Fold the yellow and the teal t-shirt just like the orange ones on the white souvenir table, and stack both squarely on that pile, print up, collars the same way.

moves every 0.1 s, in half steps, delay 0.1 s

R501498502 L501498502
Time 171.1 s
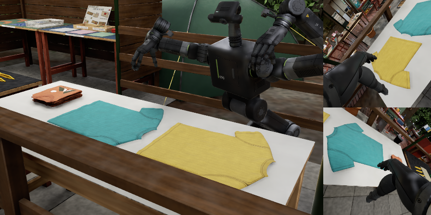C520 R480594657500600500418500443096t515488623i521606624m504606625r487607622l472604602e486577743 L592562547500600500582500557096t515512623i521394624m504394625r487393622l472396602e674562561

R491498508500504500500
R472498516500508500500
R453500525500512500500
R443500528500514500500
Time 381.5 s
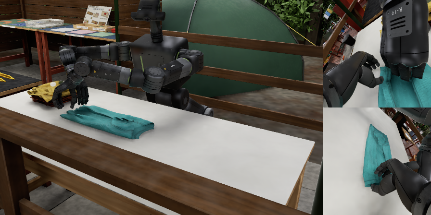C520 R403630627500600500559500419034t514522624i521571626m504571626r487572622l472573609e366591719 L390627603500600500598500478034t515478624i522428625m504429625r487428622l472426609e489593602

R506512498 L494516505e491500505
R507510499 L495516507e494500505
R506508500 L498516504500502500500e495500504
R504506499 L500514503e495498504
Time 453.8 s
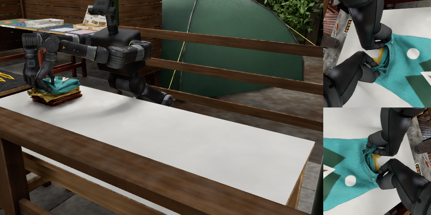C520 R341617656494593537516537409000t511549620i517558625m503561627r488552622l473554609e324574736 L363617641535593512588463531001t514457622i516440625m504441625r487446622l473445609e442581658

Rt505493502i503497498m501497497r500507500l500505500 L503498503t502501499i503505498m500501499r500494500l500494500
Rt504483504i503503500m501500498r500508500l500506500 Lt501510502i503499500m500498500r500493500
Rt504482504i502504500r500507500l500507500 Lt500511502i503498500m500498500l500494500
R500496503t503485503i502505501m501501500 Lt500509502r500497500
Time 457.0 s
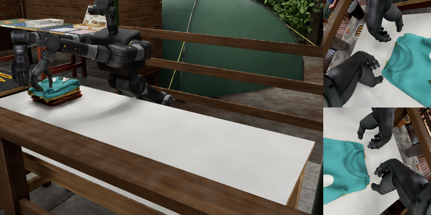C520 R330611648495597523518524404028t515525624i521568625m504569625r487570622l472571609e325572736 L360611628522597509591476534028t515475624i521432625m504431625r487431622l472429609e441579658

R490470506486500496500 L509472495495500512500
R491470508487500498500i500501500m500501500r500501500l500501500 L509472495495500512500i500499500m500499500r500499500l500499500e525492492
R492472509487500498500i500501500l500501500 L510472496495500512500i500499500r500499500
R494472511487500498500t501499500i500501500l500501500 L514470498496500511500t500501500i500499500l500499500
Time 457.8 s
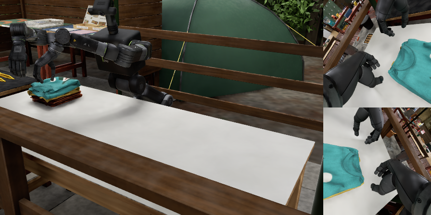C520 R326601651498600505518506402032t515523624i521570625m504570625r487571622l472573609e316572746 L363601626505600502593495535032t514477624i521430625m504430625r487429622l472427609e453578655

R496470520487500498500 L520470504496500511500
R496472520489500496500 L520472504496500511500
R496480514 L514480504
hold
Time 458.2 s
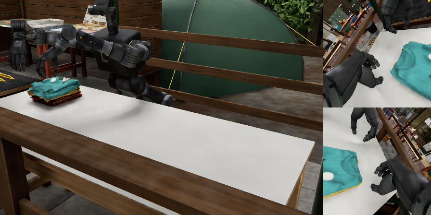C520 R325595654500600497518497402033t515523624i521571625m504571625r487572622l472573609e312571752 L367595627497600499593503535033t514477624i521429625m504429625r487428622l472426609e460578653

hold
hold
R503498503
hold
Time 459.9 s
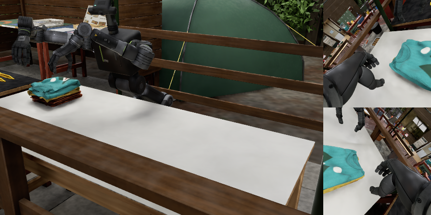C520 R324592670500599489506489401050t515515624i521579625m504579625r487579622l472582609e302571773 L382592632490599495590511542049t515485624i521421625m504421625r487421622l473419609e480581652

R512496553494510500500t500498500i500502500m500502500r500502500l500502500 L544496533498494507500t500502500i500498500m500498500r500498500l500498500e553502507
R514498556493510501500e489500552 L544498536498496507500t500503500
R517498557493508501500r500502500e490498556 L547498539497496505500t500502500
R520498560492508499500t500497500i500503500m500503500r500503500l501502500 L548498543497494505500t500503500i500497500m500497500r500497500l500497500
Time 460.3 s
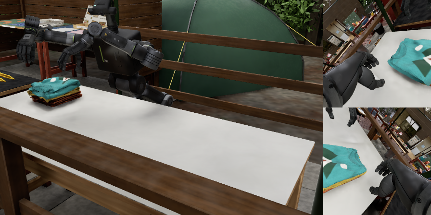C520 R326591679499599485499485401052t515513624i521580625m504581625r487581622l472584609e300572781 L390591638486599493588516545052t515487624i521420625m504420625r487419622l473417609e489581653

R521502561494510500500m500502500 L548502546497494505500l500498500
R522502563494510500500t500496500i500504500m500504500r500504500l500503500 L545502546497494505500t500504500i500496500m500496500r500496500l500497500
R525502563494510500500t500498500i500502500m500502500r500502500 L545502549497494505500t500502500i500498500m500498500r500498500
R527504561493508501500t500496500i500503500m500504500r500503500l500503500 L545502549497496505500t500504500i500497500m500497500r500496500l500497500
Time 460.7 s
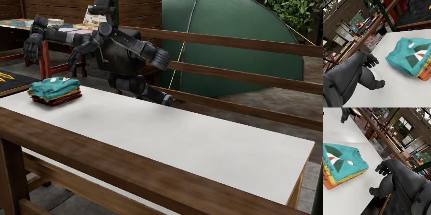C520 R331592693498598479492479402059t515510624i521584625m504584625r487585622l472587609e299573795 L400592647482598489585521548059t515490624i521416625m504416625r487416622l473413609e502583657

R527504559493508501500t500498500m500502500 L545502549497496505500t500502500r500498500
R527504556494506500500t500496500i500503500m500503500r500503500l500502500 L541504547498496504500t500504500i500497500m500497500r500497500l500498499
R526504552494506500500 L536506545498496504500t500502500
R523504548496506501500t500497500i500503500m500503500r500503500l500502499 L534504542498496504500t500503500i500497500m500497500r500497500l500497499
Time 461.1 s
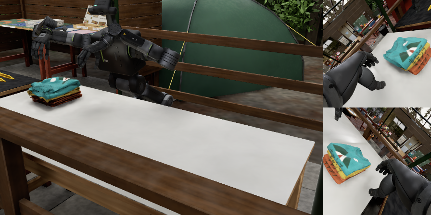C520 R336593703497597475488475404064t515507624i521586625m504587625r487587622l472590609e299575802 L408593656479597487583525550064t515493624i521414625m504414625r487413622l472411609e509584660

R521504543496506501500 L530504538498498504500
R515502527 L518502524
R506500510 L506500510
hold
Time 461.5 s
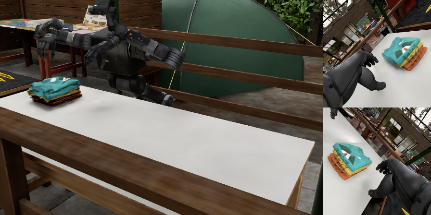C520 R340594711495596472484472405070t515505624i522589625m504589625r487590622l473588610e300576808 L413594663476596485581528551069t515495624i521411625m504411625r487410622l472409608e516584664

L500498500
hold
hold
hold
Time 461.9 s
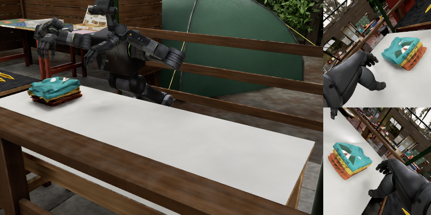C520 R340594711495596473484472405070t515505624i522589625m504589625r487590622l473588610e300576808 L413594663477596485581528551070t515495624i521411625m504411625r487410622l472408608e516584663

R503496503 L501496502
hold
hold
hold
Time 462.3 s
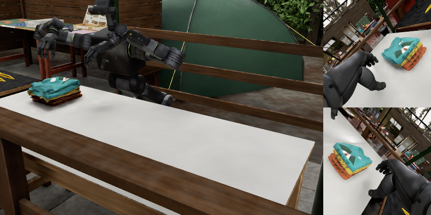C520 R340593711495596473484472405070t515505624i522589625m504589625r487590622l473588610e300576808 L413594663477596485581528551070t515495624i521411625m504411625r487410622l472408608e516584663

hold
hold
hold
hold
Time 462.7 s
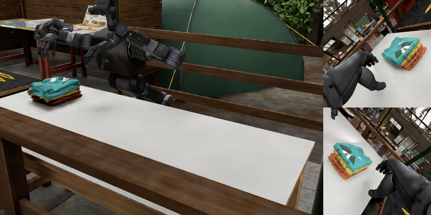C520 R340593711495596473484472405070t515505624i522589625m504589625r487590622l473588610e300576808 L413594663477596485581528551070t515495624i521411625m504411625r487410622l472408608e516584663

hold
hold
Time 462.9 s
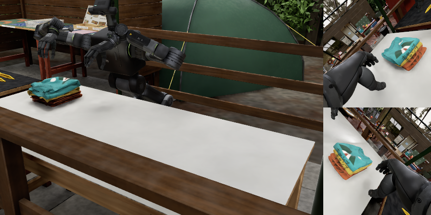C520 R340593711495596473484472405070t515505624i522589625m504589625r487590622l473588610e300576808 L413594663477596485581528551070t515495624i521411625m504411625r487410622l472408608e516584663

hold
hold
hold
hold
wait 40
done
